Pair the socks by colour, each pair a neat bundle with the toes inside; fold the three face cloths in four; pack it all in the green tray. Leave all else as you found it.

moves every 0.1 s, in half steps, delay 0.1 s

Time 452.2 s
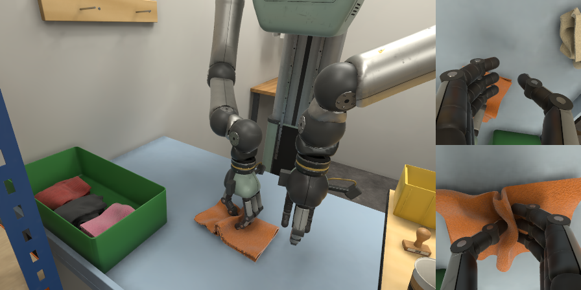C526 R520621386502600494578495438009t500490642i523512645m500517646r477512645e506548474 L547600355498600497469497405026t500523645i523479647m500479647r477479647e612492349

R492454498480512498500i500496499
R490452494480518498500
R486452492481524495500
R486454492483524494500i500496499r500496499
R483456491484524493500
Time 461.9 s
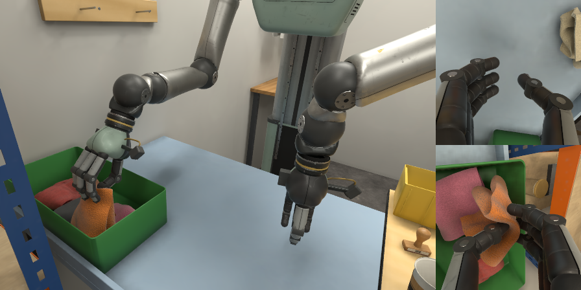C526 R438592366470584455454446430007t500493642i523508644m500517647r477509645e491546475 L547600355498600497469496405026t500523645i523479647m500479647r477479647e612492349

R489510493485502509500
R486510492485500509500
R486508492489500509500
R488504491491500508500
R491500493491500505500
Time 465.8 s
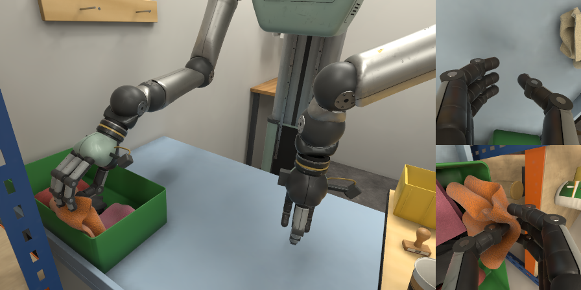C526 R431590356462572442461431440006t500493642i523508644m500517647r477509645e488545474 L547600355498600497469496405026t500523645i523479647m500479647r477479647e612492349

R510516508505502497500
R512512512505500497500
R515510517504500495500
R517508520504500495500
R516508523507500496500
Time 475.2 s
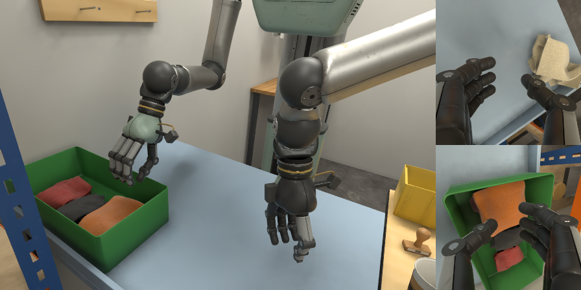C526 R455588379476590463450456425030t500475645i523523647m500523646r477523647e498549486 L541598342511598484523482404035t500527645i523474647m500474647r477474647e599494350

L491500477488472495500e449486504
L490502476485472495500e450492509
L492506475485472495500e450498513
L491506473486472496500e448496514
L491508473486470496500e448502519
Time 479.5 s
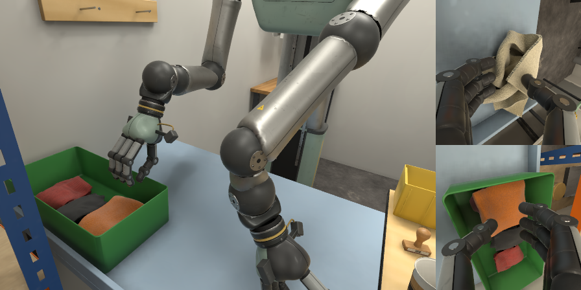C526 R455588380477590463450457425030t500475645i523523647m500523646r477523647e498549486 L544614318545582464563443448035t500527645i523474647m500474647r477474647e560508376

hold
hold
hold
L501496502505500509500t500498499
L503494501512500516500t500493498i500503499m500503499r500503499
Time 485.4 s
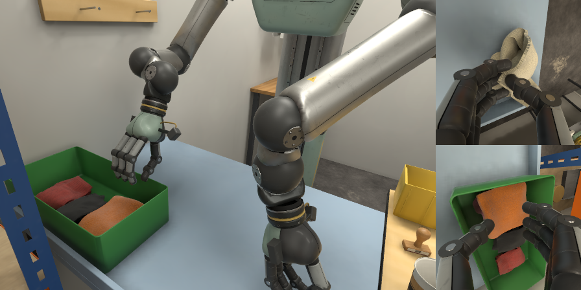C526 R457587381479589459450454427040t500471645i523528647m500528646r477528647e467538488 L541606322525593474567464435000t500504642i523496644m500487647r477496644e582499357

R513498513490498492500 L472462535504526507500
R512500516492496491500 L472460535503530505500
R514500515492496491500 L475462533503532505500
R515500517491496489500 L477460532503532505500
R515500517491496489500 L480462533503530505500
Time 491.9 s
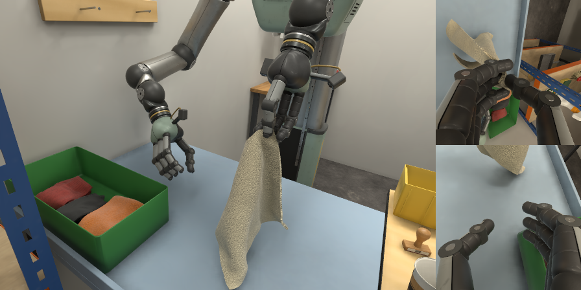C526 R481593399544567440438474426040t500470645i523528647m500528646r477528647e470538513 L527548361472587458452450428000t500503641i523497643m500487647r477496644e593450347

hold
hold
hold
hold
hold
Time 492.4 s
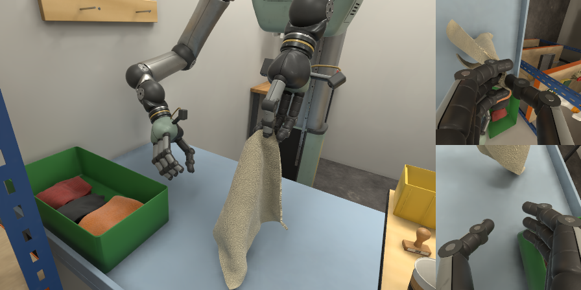C526 R481593399544567440438474426040t500470645i523528647m500528646r477528647e470538513 L527548361472587458452450428000t500503641i523497643m500487647r477496644e593450347

hold
hold
hold
hold
hold
hold
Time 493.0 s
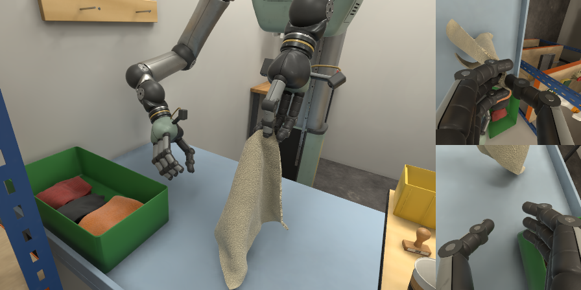C526 R481593399544567440438474426040t500470645i523528647m500528646r477528647e470538513 L527548361472587458452450428000t500503641i523497643m500487647r477496644e593450347

R504498502500502500500 L503494501502494503500e501492502
L502490499504488507500e496484505
R508498505502504499500 L502486499505482509500e494476506
R510500506501506497500 L502484499507476512500e502478503
R511500507501508497500 L503482498509472515500
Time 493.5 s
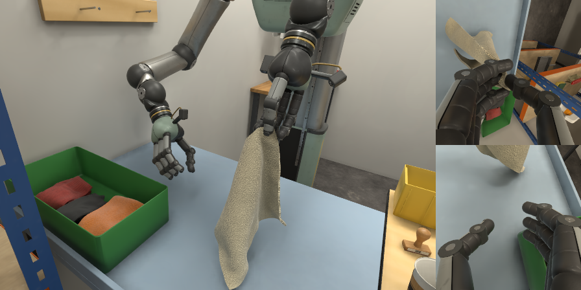C526 R481593399543567439437475427040t500470645i523528647m500528646r477528647e471538513 L527546361472586458460450423000t500503641i523497643m500487647r477496644e593446348

R513498506499508498500 L503482498509470515500
R514496504499508498500 L502484496509468515500
R512498505501508497500 L502488496509468515500
R512498505501508497500 L502492499509470515500e498486504
R513500506501508497500 L502494499509470515500e493472509
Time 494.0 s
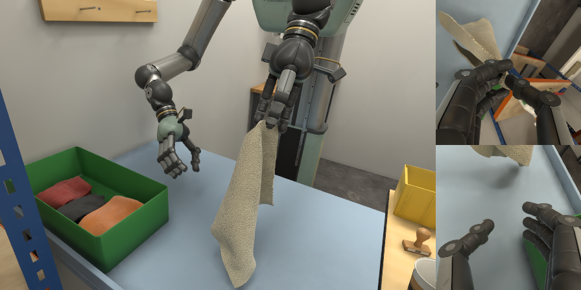C526 R484593400540566436431476432040t500470645i523528647m500528646r477528647e475539517 L527542360472586457491453412000t500503641i523497643m500487647r477496644e595444348

R513498506500508496500 L502494499509468515500i500501500r500502500
R515498505500510496500 L504496500509470515500
R514498504500510496500 L503498498509470515500
R516498504500510496500 L505498497509470515500t500492496m500512496
R515498502501510497500 L505498497509470515500
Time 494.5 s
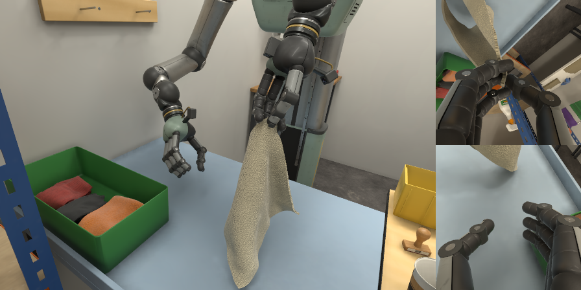C526 R487593401537565434425479437040t500470645i523528647m500528646r477528647e480541521 L527541359472586457520461410000t500503641i523498643m500487647r477498644e594442348

R516500504501510497500 L503498498512470516500
R514498504500510496500 L503498498512470516500
R514498504500510496500 L503498498510468517500r500501500e508500498
R514498504500510496500 L503498498509470515500
R515498502500510496500 L503498498509470515500
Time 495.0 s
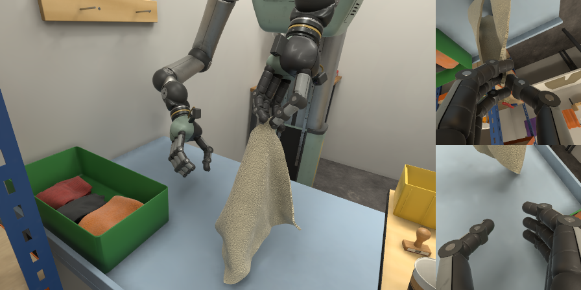C526 R490593402534564431419482444040t500470645i523528647m500528646r477528647e485542524 L528541358472586457551475417000t500503641i523498643m500487647r477498644e597443348

R515498502500510496500 L504498500509470515500i500501500
R513498502499508498500 L504498500509470515500t500492496
R514500504499508498500 L503498498511470514500
R514498504498510497500 L503498498512470516500
R513498502498510497500 L504498500509470515500
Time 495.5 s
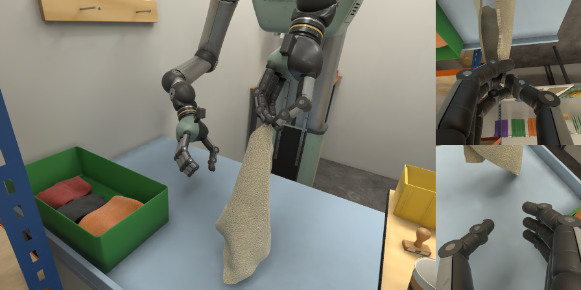C526 R494593402529562428413485452040t500470645i523528647m500528646r477528647e492542527 L528541357472586457577493436000t500503642i523499643m500487647r477499644e598445347

R514498501498510497500 L504498500509470515500t500492496
R514500504501510497500 L502498499509470515500e500502500
R513500502501510497500 L502498499510468517500m500513496e498488504
R513498502498508497500 L502498499510468517500e494480506
R513498502498508497500 L503498501511470514500
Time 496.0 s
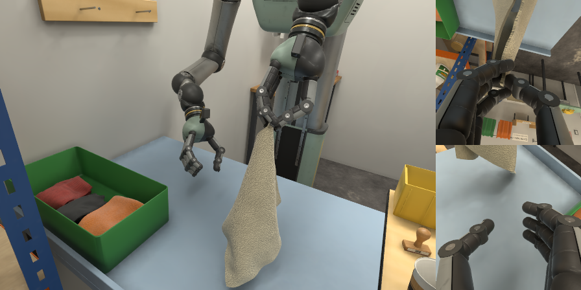C526 R497593402524561425409488461040t500470645i523528647m500528646r477528647e499543530 L529541356472586457592511461000t500502642i523499643m500487647r477499644e599445347

R511498503498510497500 L503498501511470514500t500491496
R513500502500510496500 L503500501509470515500r500501500e502502499
R512498500500508496500 L503498501509470515500
R510498501500508496500 L503498501509470515500i500501500
R511498503498508497500 L502498499510470517500t500491495m500514495
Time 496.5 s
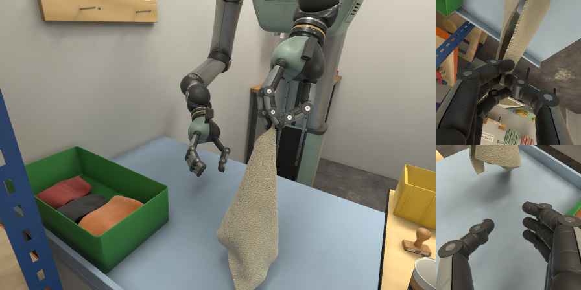C526 R500593402521560423406491468040t500470645i523528647m500528646r477528647e505543532 L529541356472586457596525488000t500502642i523499643m500487648r477499644e599443347

R510498501498508497500 L500498500510470517500
R510498501500508496500 L501498502511472514500i500501500r500501500
R510500501500508496500 L501498502510474513500
R505500501498506497500 L501498502506480510500
R504498502 L501498502504486507500
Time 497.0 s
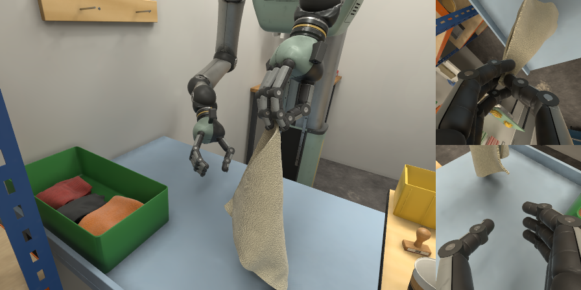C526 R502593402517558421403495475040t500470645i523528647m500528646r477528647e511542533 L529541355472586457591539517000t500502642i523500643m500487648r477500644e601446347

R504498502 L501498502502492503500t500490495
hold
R501500502
Lm500515495
hold
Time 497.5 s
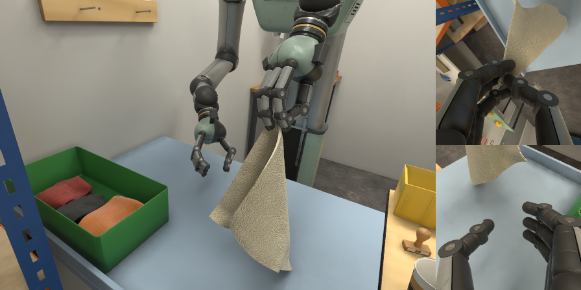C526 R503593402516558420403495477040t500470645i523528647m500528646r477528647e512542533 L529541355472586457587542527000t500502642i523500643m500487648r477501644e601446346

hold
Li500501500
Lr500501500
hold
hold
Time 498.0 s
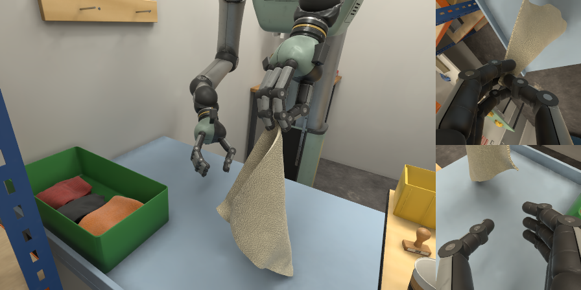C526 R503593402516558420403495477040t500470645i523528647m500528646r477528647e512542533 L529541355472586457587542527000t500502642i523501643m500487648r477501644e601446346

hold
hold
hold
hold
hold
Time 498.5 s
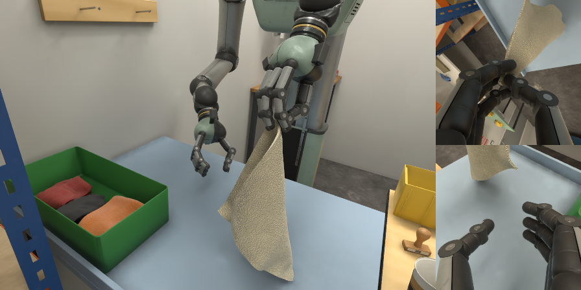C526 R503593402516558420403495477040t500470645i523528647m500528646r477528647e512542533 L529541355472586457587542526000t500502642i523501643m500487648r477502644e601446346

hold
hold
hold
hold
hold
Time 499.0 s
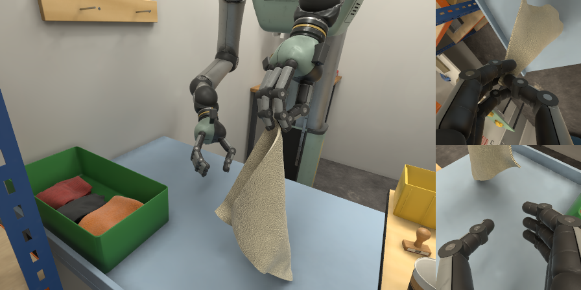C526 R503593402516558420403495477040t500470645i523528647m500528646r477528647e512542533 L529541355472586457587542526000t500502642i523501643m500487648r477502644e601446346

hold
hold
hold
hold
hold
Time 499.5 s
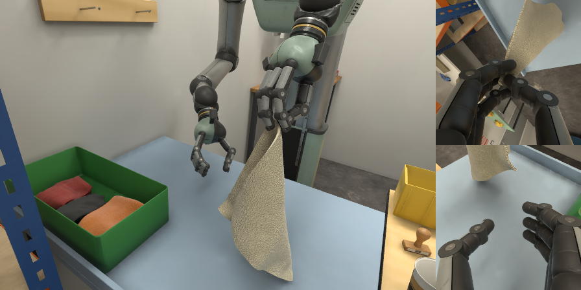C526 R503593402516558420403495477040t500470645i523528647m500528646r477528647e512542533 L529541355472586457587542526000t500502642i523501643m500487648r477502644e601446346

hold
hold
hold
hold
hold
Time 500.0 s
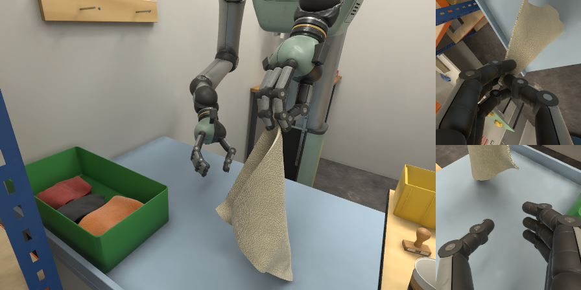C526 R503593402516558420403495477040t500470645i523528647m500528646r477528647e512542533 L529541355472586457587542526000t500502642i523501643m500487648r477502644e601446346

hold
hold
hold
hold
hold
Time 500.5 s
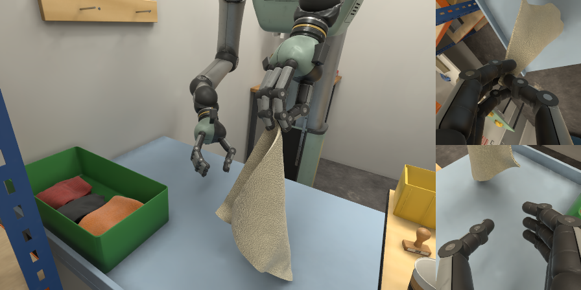C526 R503593402516558420403495477040t500470645i523528647m500528646r477528647e512542533 L529541355472586457587542526000t500502642i523501643m500487648r477502644e601446346

hold
hold
hold
hold
hold
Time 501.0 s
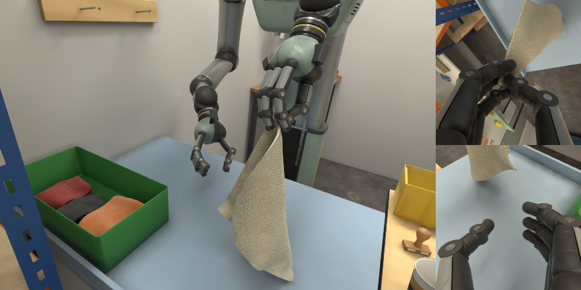C526 R503593402516558420403495477040t500470645i523528647m500528646r477528647e512542533 L529541355472586457587542526000t500502642i523501643m500487648r477502644e601446346

hold
hold
hold
hold
hold
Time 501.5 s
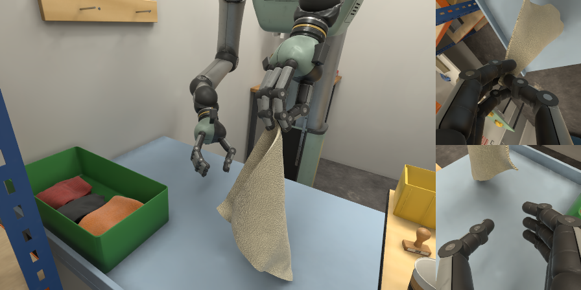C526 R503593402516558420403495477040t500470645i523528647m500528646r477528647e512542533 L529541355472586457587542526000t500502642i523501643m500487648r477502644e601446346

hold
hold
hold
hold
hold
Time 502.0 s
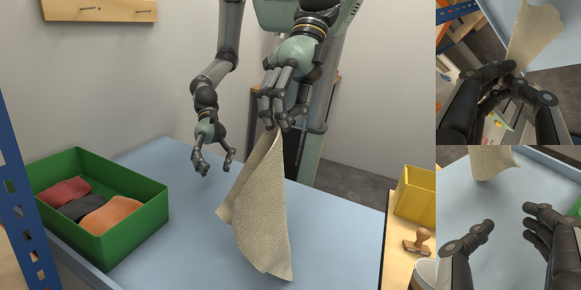C526 R503593402516558420403495477040t500470645i523528647m500528646r477528647e512542533 L529541355472586457587542526000t500502642i523501643m500487648r477502644e601446346

hold
hold
hold
hold
hold
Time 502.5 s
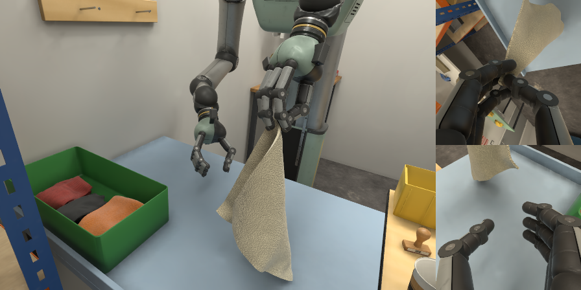C526 R503593402516558420403495477040t500470645i523528647m500528646r477528647e512542533 L529541355472586457587542526000t500502642i523501643m500487648r477502644e601446346

hold
hold
hold
hold
R497498495498496501500
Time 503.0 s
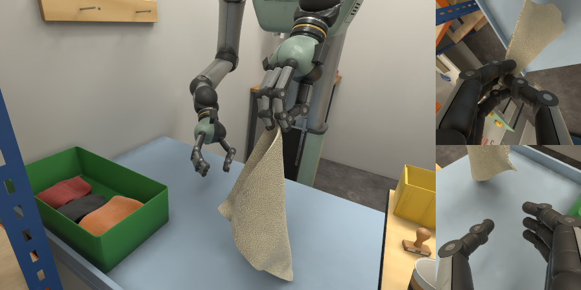C526 R503593402516558420403495477040t500470645i523528647m500528646r477528647e512542533 L529541355472586457587542526000t500502642i523501643m500487648r477502644e601446346

R491498485498488501500
R487498475498480504500
R483498468496476505500
R483496464496472505500
R486496464497470506500
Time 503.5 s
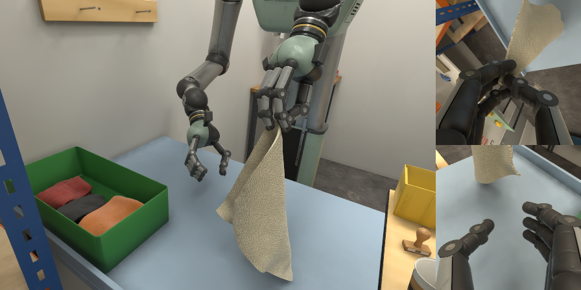C526 R500593396527556422408492462040t500470645i523528647m500528646r477528647e502545527 L529541355472586457587542526000t500502642i523501643m500487648r477502644e601446346

R490496467495472508500
R490494467492472510500
R491494466488474512500
R496494465487474513500
R498494466485474514500
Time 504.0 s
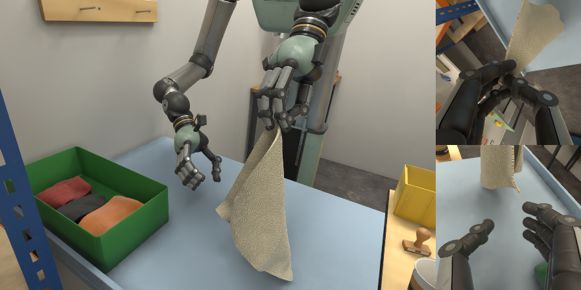C526 R497592386542554427421481441040t500470645i523528647m500528646r477528647e487545512 L529541355472586457587542526000t500502642i523501643m500487648r477502644e601446346

R501494467487476513500
R504494467486478511500
R506492471487480510500
R506492478491482508500
R504494484492488507500
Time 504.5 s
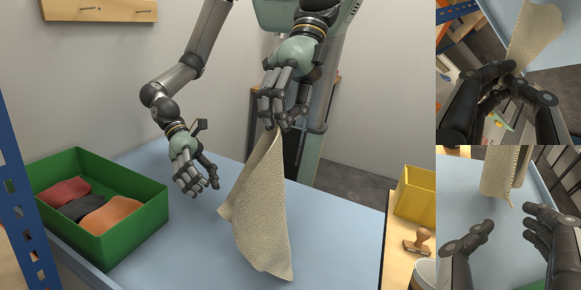C526 R498590377552549430438465430040t500470645i523528647m500528646r477528647e479544500 L529541355472586457587542527000t500502642i523501643m500487648r477502644e601446346

R503496494496494505500
R503498501
R501498502
hold
hold
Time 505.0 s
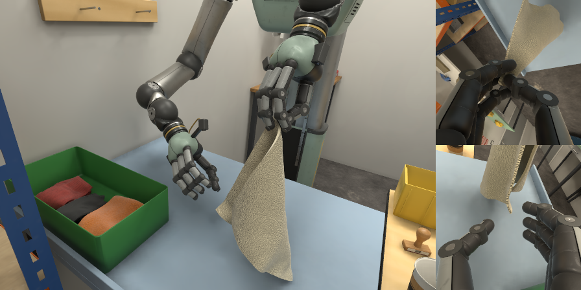C526 R498590375553549431442462428040t500470645i523528647m500528646r477528647e477543497 L529541355472586457587542526000t500502642i523501643m500487648r477502644e601446346

hold
hold
R503498501
hold
hold
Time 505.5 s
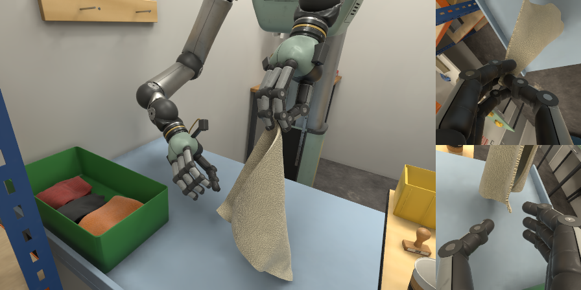C526 R498590375553549431442462428040t500470645i523528647m500528646r477528647e477543496 L529541355472586457587542526000t500502642i523501643m500487648r477502644e601446346

hold
hold
hold
hold
hold
hold
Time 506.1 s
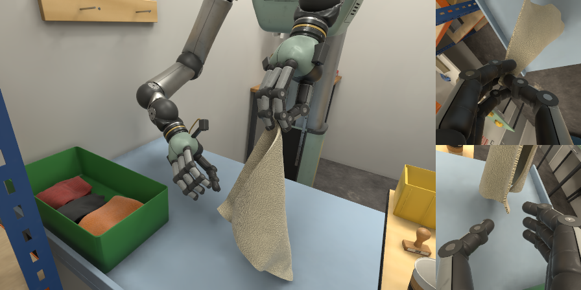C526 R498590375553549431442462428040t500470645i523528647m500528646r477528647e477543496 L529541355472586457587542526000t500502642i523501643m500487648r477502644e601446346

hold
hold
hold
hold
hold
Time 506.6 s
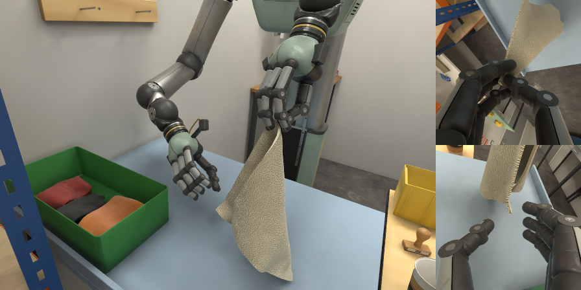C526 R498590375553549431442462428040t500470645i523528647m500528646r477528647e477543496 L529541355472586457587542526000t500502642i523501643m500487648r477502644e601446346

hold
hold
R505500497
R509504492500498500500
R513506487
R519508484
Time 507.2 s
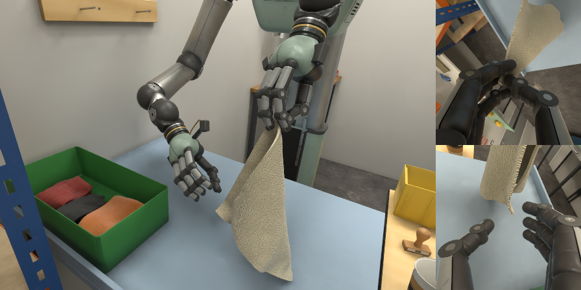C526 R499590374554549431442462428040t500470645i523528647m500528646r477528647e478544495 L529541355472586457587542526000t500502642i523501643m500487648r477502644e601446346

R522510482
R521510481
R521512481
R520514479
R517512481
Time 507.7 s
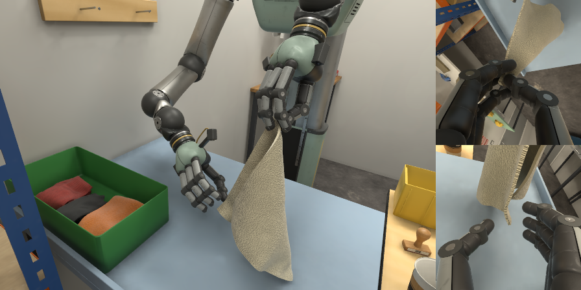C526 R504594369554549432442462428040t500470645i523528647m500528646r477528647e480544490 L529541355472586457587542527000t500502642i523501643m500487648r477502644e601446346

R516510484
R513508487
R508506490
R505504497
R503500501
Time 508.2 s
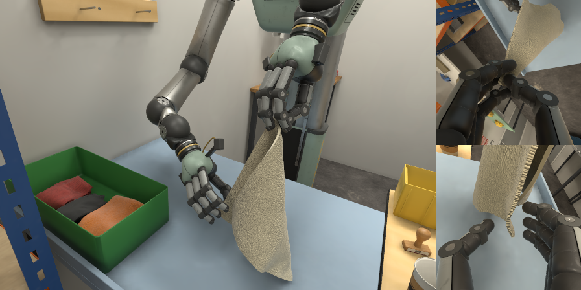C526 R508597364554549432442462428040t500470645i523528647m500528646r477528647e482545485 L529541355472586457587542527000t500502642i523501643m500487648r477502644e601446346

hold
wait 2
R501500502t500502500i500498500m500499500r500498500
R502500499t500504500i500496500m500496500r500495500
R502500499t500505500i500495500
R502500499t500505500i500495500m500496500r500495500
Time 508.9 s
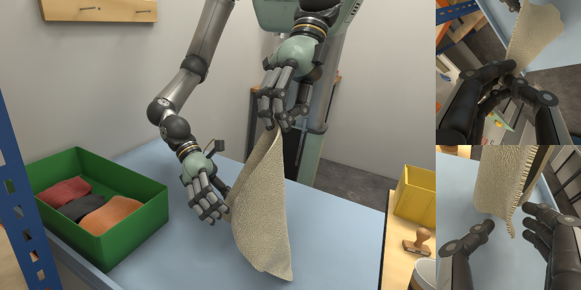C526 R508597364554549432442462428038t500472645i523526647m500527646r477527647e483545485 L529541355472586457587542526000t500502642i523501643m500487648r477502644e601446346

R502502499t500505500i500495500m500496500r500495500
Rt500505500i500495500m500496500r500495500
R502500499t500505500i500495500m500496500r500495500
R501500497t500505500i500495500m500496500r500495500
Rt500505500i500495500m500496500r500495500
